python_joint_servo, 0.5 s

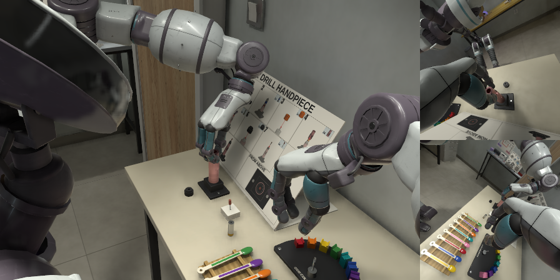R joints 139 55 -86 126 116 -62 -21, 544 -65 196, 1 -1 -100, 0 100 -1, 17, tips 21 39 153, 34 77 155, 9 77 154. L joints -23 128 54 101 139 -95 -121, 612 284 118, -1 -1 -100, 94 34 -1, 13, tips 26 -42 153, 33 -77 154, 8 -72 153. Torso joints 281. Camera 155 -376 628, 48 72 -51, 84 -55 1
right.servo_j([2.423, 0.961, -1.507, 2.196, 2.027, -1.087, -0.362])
right.gripper.move(0.017)
right.move_thumb(0.021, 0.039, 0.153)
right.move_index(0.034, 0.077, 0.155)
right.move_middle(0.009, 0.077, 0.154)
left.servo_j([-0.407, 2.242, 0.951, 1.768, 2.433, -1.662, -2.109])
left.gripper.move(0.013)
left.move_thumb(0.026, -0.042, 0.153)
left.move_index(0.033, -0.077, 0.154)
left.move_middle(0.008, -0.072, 0.153)
torso.move(0.281)

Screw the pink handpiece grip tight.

right.servo_j([2.424, 0.960, -1.507, 2.198, 2.026, -1.086, -0.360])
right.move_index(0.034, 0.078, 0.155)
right.move_middle(0.009, 0.078, 0.154)
left.servo_j([-0.424, 2.320, 0.980, 1.804, 2.282, -1.828, -2.446])
left.gripper.move(0.000)
left.move_thumb(0.020, -0.071, 0.141)
left.move_index(0.031, -0.060, 0.148)
left.move_middle(0.009, -0.065, 0.149)
